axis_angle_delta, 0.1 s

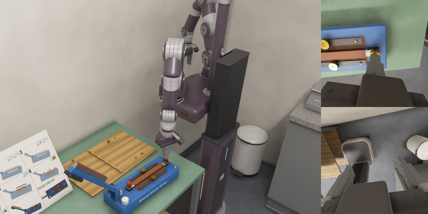R 303 -280 251, 0 0 -100, 0 -100 0, 94. L -69 387 117, 0 0 -100, -33 -94 0, 0. Base. Camera -788 1408 1127, 51 -69 -51, -78 -62 5

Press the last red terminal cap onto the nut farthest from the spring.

right position: 0.0 0.2 0.2; rotation: -0.96 0.28 -0.02 0.1
left position: 0.0 0.1 0.4; rotation: -0.93 -0.33 -0.15 0.2
base: 0.0 0.0 0.0
